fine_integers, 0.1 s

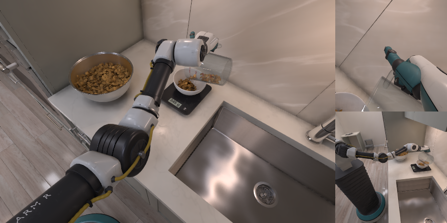R 657 -650 1126, 37 -30 -88, 76 -45 47, 0, tips 66 95 79, 22 46 60, 5 46 58, -12 44 54, -29 46 54. Camera 91 -436 1550, 58 -10 -81, -12 -99 4
65734,-65011,112603,23267,13042,2492,0,6575,9514,7902,2231,4551,6037,485,4583,5828,-1243,4390,5395,-2939,4636,5434

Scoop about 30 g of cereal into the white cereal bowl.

65819,-64844,112719,23266,13059,2429,0,6405,9569,7958,2248,4668,5768,487,4710,5556,-1251,4530,5165,-2941,4657,5364
